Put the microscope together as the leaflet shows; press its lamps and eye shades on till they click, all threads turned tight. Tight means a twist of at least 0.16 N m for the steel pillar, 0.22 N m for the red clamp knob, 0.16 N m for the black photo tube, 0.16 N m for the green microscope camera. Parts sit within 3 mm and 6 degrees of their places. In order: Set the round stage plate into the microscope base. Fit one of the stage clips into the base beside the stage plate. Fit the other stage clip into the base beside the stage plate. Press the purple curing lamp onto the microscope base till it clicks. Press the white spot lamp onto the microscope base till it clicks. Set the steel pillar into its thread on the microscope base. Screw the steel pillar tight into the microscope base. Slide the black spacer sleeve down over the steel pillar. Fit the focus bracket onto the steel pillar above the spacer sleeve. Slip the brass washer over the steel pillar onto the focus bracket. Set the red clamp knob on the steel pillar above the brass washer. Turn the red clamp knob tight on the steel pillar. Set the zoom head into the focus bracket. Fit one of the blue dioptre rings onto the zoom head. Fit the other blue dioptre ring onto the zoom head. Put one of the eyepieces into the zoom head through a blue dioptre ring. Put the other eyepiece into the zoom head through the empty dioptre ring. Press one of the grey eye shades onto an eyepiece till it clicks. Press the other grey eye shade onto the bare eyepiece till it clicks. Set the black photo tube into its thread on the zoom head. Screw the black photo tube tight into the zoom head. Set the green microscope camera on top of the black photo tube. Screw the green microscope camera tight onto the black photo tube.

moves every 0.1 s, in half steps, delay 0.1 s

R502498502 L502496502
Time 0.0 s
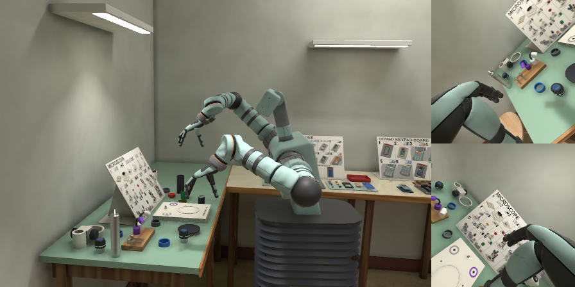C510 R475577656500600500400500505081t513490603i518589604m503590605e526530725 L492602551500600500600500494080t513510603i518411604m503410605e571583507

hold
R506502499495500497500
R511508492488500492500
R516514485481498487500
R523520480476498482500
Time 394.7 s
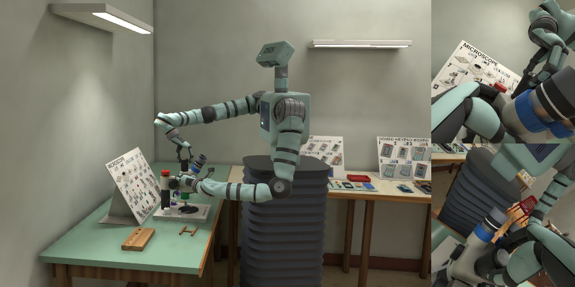C510 R467596656500600501595500468029t513517605i520559606m505558606e492548714 L472614650498513599599513500072t513503605i520417606m505421607e566606589

R501498503500508500500t504535486i498481493m500484492
R501498503500544500500t504536485i498480493m499483492
R503498504499582502500t503532487i498482494m499484493
R502496505499600502500t504535484i497480493m499483492
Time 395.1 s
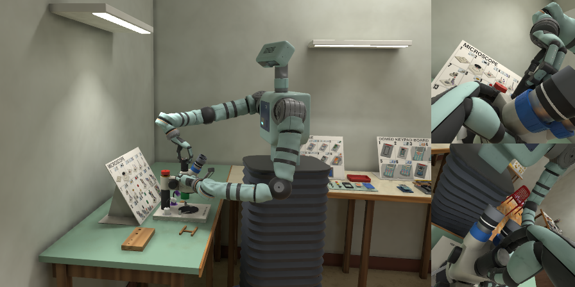C510 R467596656499600501580502440026t512519604i521558605m505557605e491551725 L472614650499513599599513500072t513503605i520417606m505421607e566606589

R500498504497604501500t505537483m500482492
R501498503497602501500
R501498503498602499500t506536483
R501498503498604499500
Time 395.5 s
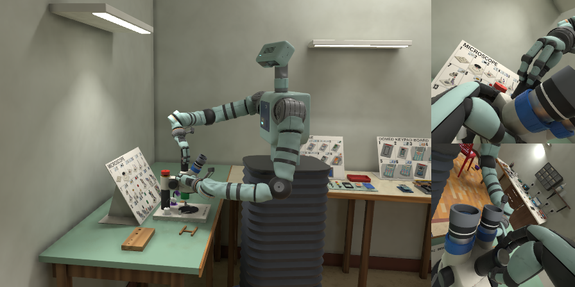C510 R467596656500600502513502401025t512520604i522558605m506557605e492553744 L472614650498513599599513500072t513503605i520417606m505421607e566606589

R504498502497602501500
R504498502497602501500
R504498502497602501500
R504498500499602502500
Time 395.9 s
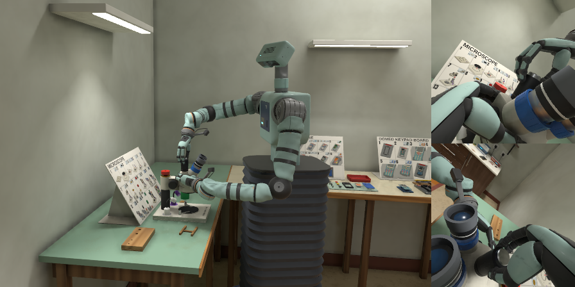C510 R467596657500600501439501420025t512520604i522558605m506557605e492550749 L472614650498513599599513500072t513503605i520417606m505421607e566606589

R503498499500602500500
R503498499500604500500t508536483i495480492
R503498499501604503500t506529490i496485495m499486494
R503498499501602503500t502511498i499495499m500495499
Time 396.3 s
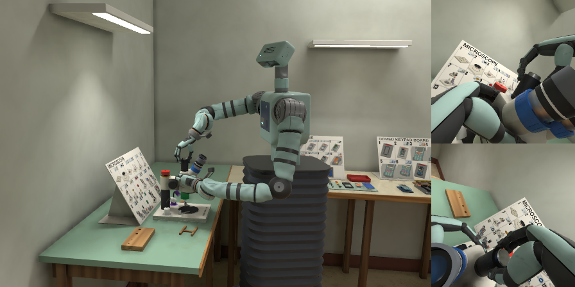C510 R467596657501600500401501487026t512519604i521558605m506557605e490549735 L472614650498513599599513500072t513503605i520417606m505421607e566606589

R503496499501594503500t499500500i501501500m500501500
R503496499502556501500t499500500i501502500m500502500
R503498499502516501500t501500500i501502500m500502500
R502496501502498501500t501499500i501503500m500502500
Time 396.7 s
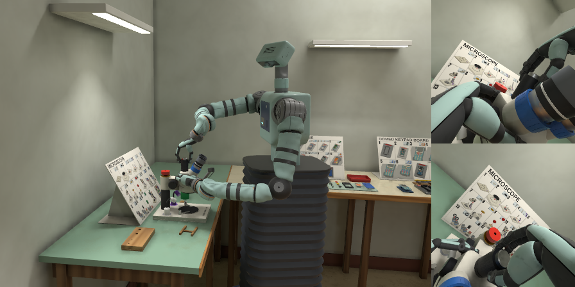C510 R467596657500600500405500530030t510516604i522559605m506559605e490546724 L472614650499513599599513500072t513503605i520417606m505421607e566606589

R501496503500492500500t502496499i500505500m500505500
R501496503500480500500t502494500i499506500m500508500
R504498502500470500500t502495500i498505500m500506500
R504498502500468500500t501498500m500503500
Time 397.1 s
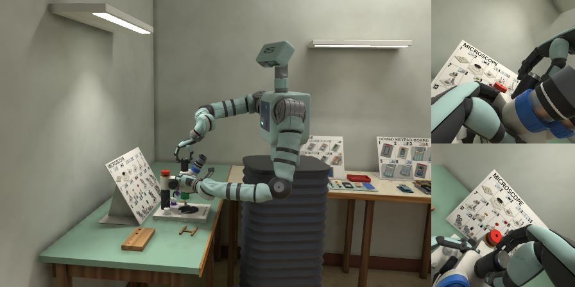C510 R467596657500600501401500516042t512511604i521565605m506566605e490548728 L472614650499513599599513500072t513503605i520417606m505421607e566606589

R502496501500468500500t501501500
R501498503500466500500i499500500
R504498502500462500500t500501500
R502498501498440499500 Lt497471501i499514502m500520498
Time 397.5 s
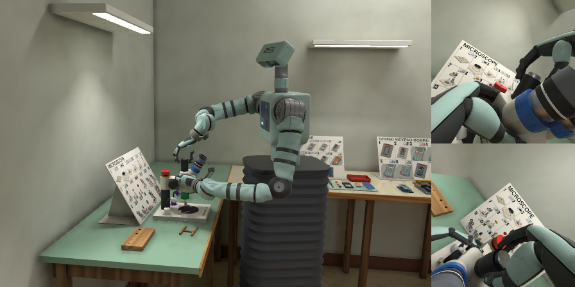C510 R467596657500600501401500489042t513512604i520566605m506567605e490550734 L472614650499513599599513500072t513503605i520417606m505421607e566606589

R502498501498414499500
R503498504500400500500
R501496503500398500500
R502496501498400499500
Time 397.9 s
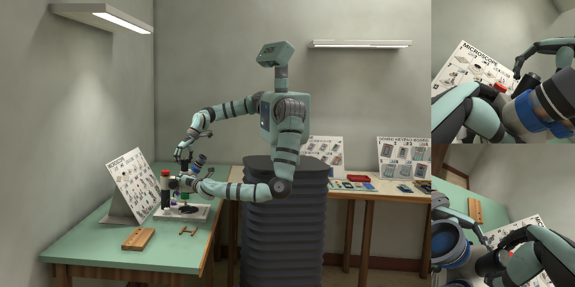C510 R467597657499600502432501427042t513512604i520566605m506567605e492551747 L472614650498513599599513500072t512504605i519417606m505421607e566606589

R500496500499400497500
R500496500499400497500
R501496498497400496500
R503496499499400497500
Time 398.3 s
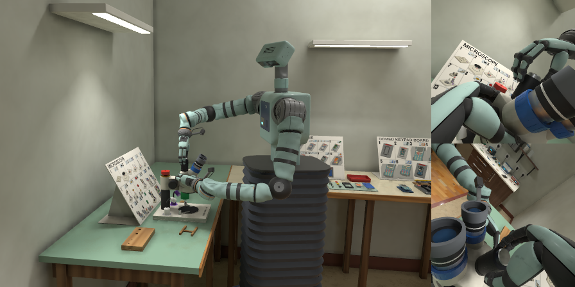C510 R467597657499600501502501400042t513512604i520566605m506567605e492551746 L472614650498513599599513500072t512504605i519417606m505421607e566606589

R503496499499400497500
R505496498499400497500
R505496498501398498500t500503500i500497500m500497500
R504496500500398500500t500505500i500495500m500495500
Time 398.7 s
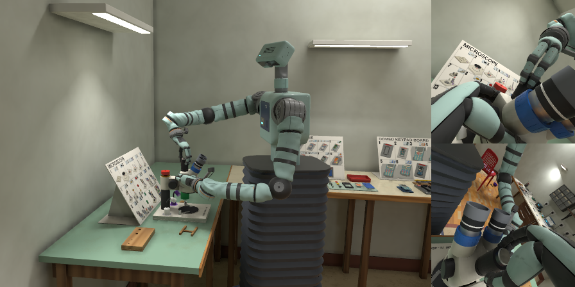C510 R467597656500600500571500430041t513513604i520566605m506566605e490551729 L472614650498513599599513500072t512504605i519417606m505421607e566606589

R504496500500406500500i500495500m500494500
R504496500502442501500t500504500i500495500m500494500
R504496502504480502500t500504500i500495500m500494500
Ri500499500m500494500
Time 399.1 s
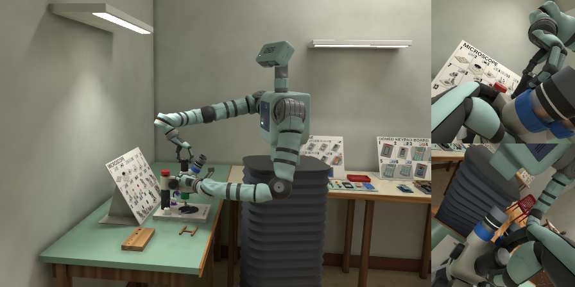C510 R467596656500600500595500468030t513517604i520561606m506559606e492548715 L472614650499513599599513500072t512503605i519417606m505421607e566606589

Rt500500501i500499500m500499500
R503496504500508500500t501514497i499492498m499493497
R503496504500544500500t503529490i498484495m499486493
R500498504500582500500t505538483i498480493m499481491
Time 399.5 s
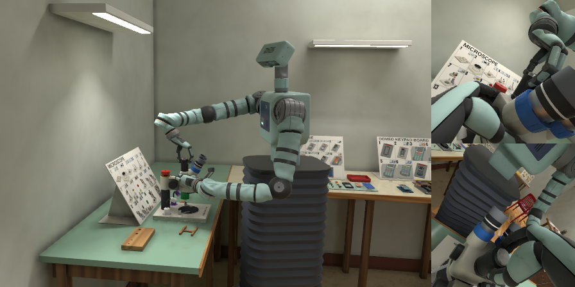C510 R467596656499600500589501455026t512519604i520559605m505557605e491549720 L472614650499513599599513500072t512504605i519417606m505421607e566606589

R502496505500600500500m499483492
R502496505500604500500t506537483i497479493m499481492
R503496504497602501500
R504496502497602501500
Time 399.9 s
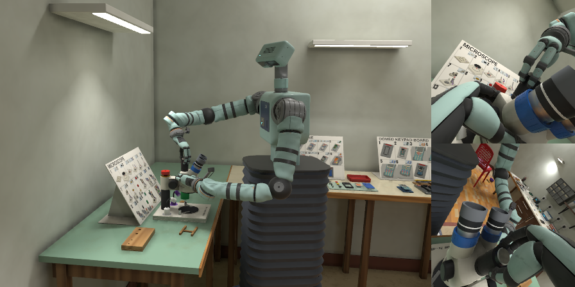C510 R467596656499600501533502406025t511521604i520559605m504556605e491552741 L472614650499513599599513500072t512504605i519417606m505421607e566606589

R504496502498604499500
R504496502498604499500
R504498500497602501500
R504498500497602501500
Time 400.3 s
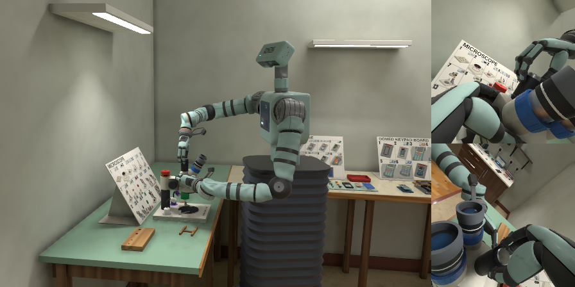C510 R467597657500600501456501410025t512520604i520559605m504556605e492547749 L472614650499513599599513500072t512504605i519417606m505421607e566606589

R504496500500604500500
R503496499500604500500
R504496497499604502500
R504496497499604502500t504529488i498484495m501487494
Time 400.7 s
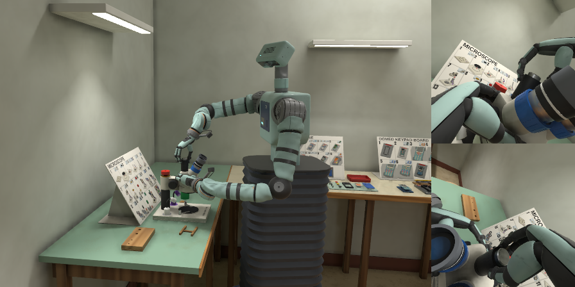C510 R467597657501600501405501467025t512520604i520559605m503555605e490547740 L472614650499513599599513500072t512504605i519417606m505421607e566606589

R501496498499604502500t501511498i499494499m501495499
R501496498501594503500t501500500i500501500m500501500
R501496498501556503500t501500500i500502500m499502500
R503496499501516503500t502500500i500503500m499502500
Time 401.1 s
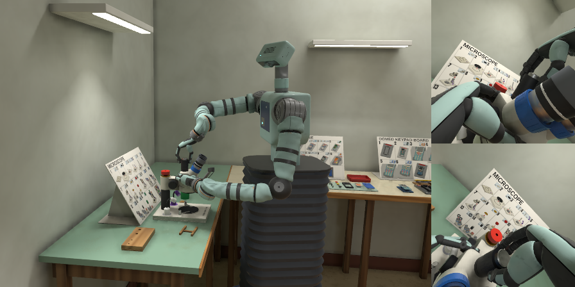C510 R467596657500600500404500529029t510517605i520559605m504557605e489543724 L472614650499513599599513500072t512504605i519417606m505421607e566606589

R502496501502498501500t502499500i500503500m500502500
R501496503500488500500t502495500i500506500m500505500
R502498501500454500500t503493499i500507500m501508500
R502498501500418500500t502495499i500504500m501507500
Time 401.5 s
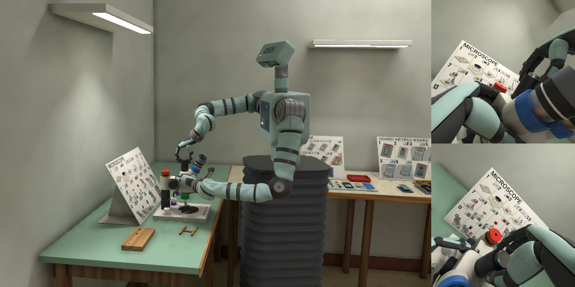C510 R467597656500600501400500505041t512512604i520566605m504564605e489545728 L472614650499513599599513500072t512504605i519417606m505421607e566606589

R501498503498402499500t501499500i500501500m502504500
R501496503498398499500
R502496501500398500500t500502500
R502496501498400499500
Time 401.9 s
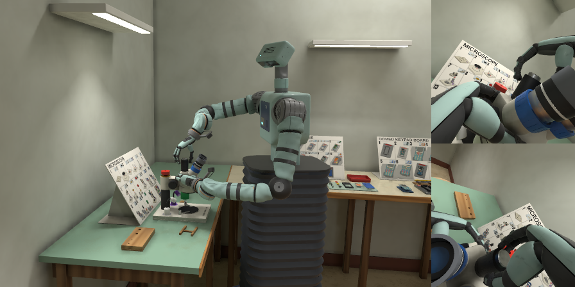C510 R467597657500600502419501441042t513511604i520566605m505566605e491549744 L472614650498513599599513500072t512504605i519417606m505421607e566606589

R502498501498400499500t500501500
R502496501498398499500
R501496498498398499500
R501496498496400498500
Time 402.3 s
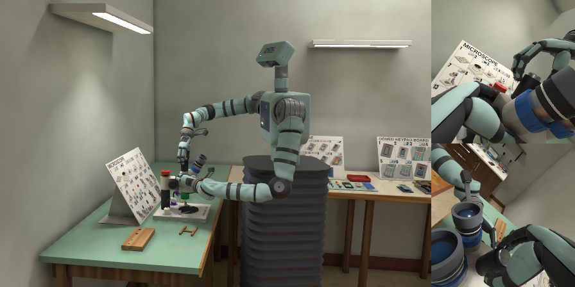C510 R467597657499600502483502401041t513512604i520566605m505566605e492548748 L472614650498513599599513500072t512504605i519417606m505421607e566606589

R503496499497400496500
R503496499499400497500
R503496499501400498500
R504496500501400498500t500503500i500497500m500497500
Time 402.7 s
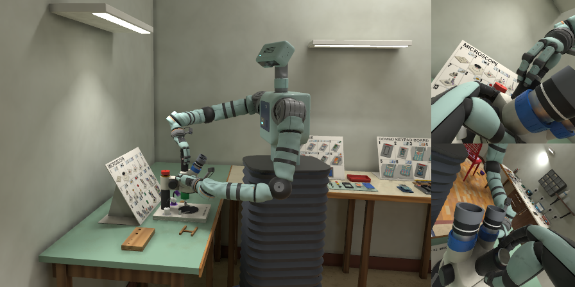C510 R467597656500600501556501417041t513512604i520566605m505566605e490550735 L472614650498513599599513500072t512504605i519417606m505421607e566606589

R504496500500398500500t500505500i500495500m500495500
R504496500500406500500m500495500
R504494500502442501500t500504500i500495500m500495500
R504494500502480501500t500504500i500495500m500495500
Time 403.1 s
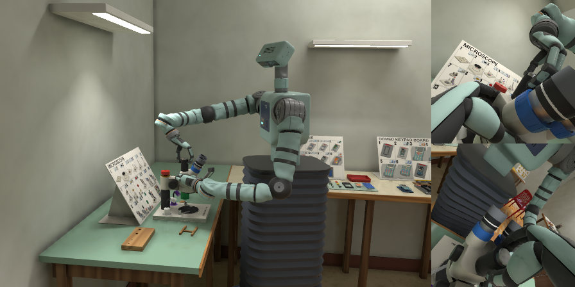C510 R467597656500600499594500466032t513517604i520562605m505561605e491547716 L472614650499513599599513500072t512504605i519417606m505421607e566606589

Ri501500500m500495500
R503496504502500501500t500499500i500501500m500495500
Rt500507499i500496499m500497499
R501498503500508500500t501521494i499488497m499491496
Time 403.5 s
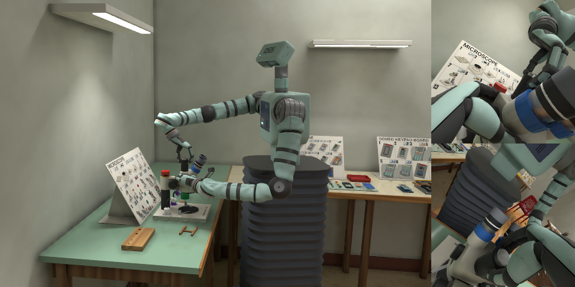C510 R467596656500600500595500468030t513517605i520561605m505558606e491547715 L472614650498513599599513500072t512504605i519417606m505421607e566606589

R501498503500544500500i499489498
R503498504500582500500t502522494i499489498m500489496
R502498505499598502500t503525492i498487497m500488495
R503498504499602502500t504529490i498486496m500486495
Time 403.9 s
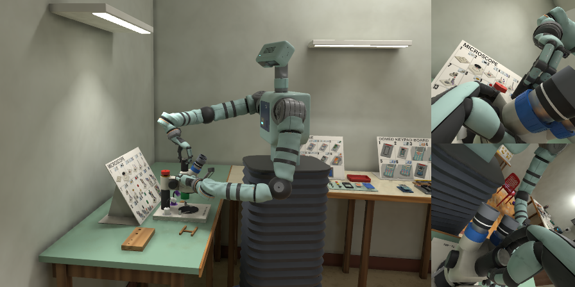C510 R467597656499600501559502419026t512519604i521559605m505557605e490551731 L472614650498513599599513500072t512504605i519417606m505421607e566606589

R501498503498604499500t505532487i497484495m499485493e507498589
R501498503498604499500t506536484i497482494m499483492
R501498503497602501500t506537483m499482492
R504498502497602501500i497481494e502476534
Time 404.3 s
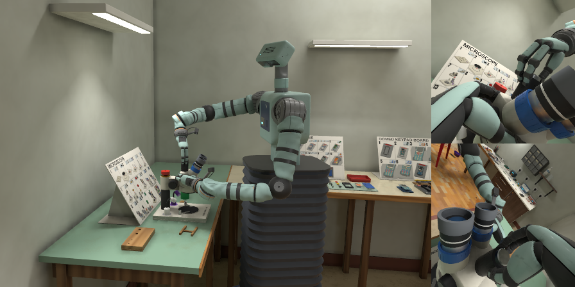C510 R467597657500600501493501400026t513520604i520558605m505557605e491547747 L472614650499513599599513500072t512503605i519417606m505421607e566606589

R504498502499602502500
R504498500500600500500
R503498499499602502500
R503498499499602502500
